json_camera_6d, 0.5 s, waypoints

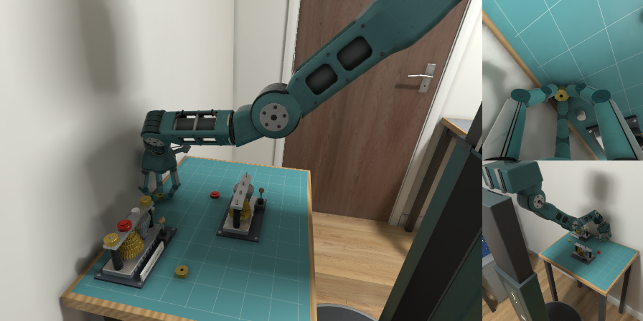R -230 96 762, -11 87 48, 32 49 -81, 17, tips 0 -18 152, 13 8 151, -15 9 152. Base. Camera 461, 3 -88 -47
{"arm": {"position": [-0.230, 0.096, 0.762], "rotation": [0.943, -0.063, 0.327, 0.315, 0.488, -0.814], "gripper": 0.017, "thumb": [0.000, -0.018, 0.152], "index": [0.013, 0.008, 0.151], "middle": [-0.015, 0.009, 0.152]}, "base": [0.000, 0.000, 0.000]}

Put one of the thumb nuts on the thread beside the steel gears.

{"arm": {"position": [-0.194, 0.066, 0.744], "rotation": [0.922, -0.094, 0.375, 0.372, 0.478, -0.796], "gripper": 0.003, "thumb": [0.000, -0.007, 0.147], "index": [0.002, 0.001, 0.145], "middle": [-0.002, 0.001, 0.145]}, "base": [0.000, 0.000, 0.000]}
